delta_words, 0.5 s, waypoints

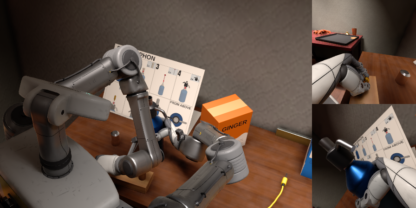R -8 1087 1150, -95 26 16, 16 -1 99, 72, tips 11 4 133, 25 95 135, 8 89 137, -10 96 132. L -142 1149 1027, 0 79 61, 100 0 0, 12, tips 16 -33 134, 26 -61 136, 7 -60 135, -11 -44 65. Base. Camera 1212, 2 64 77, 100 -3 0

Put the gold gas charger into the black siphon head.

R right 1 up 1 tipleft 1 close 15t490527498i499479501m499479494r500494500 L right 1 up 14 away 1 close 12t501490497i499505498m499505498r500498495 B500500500
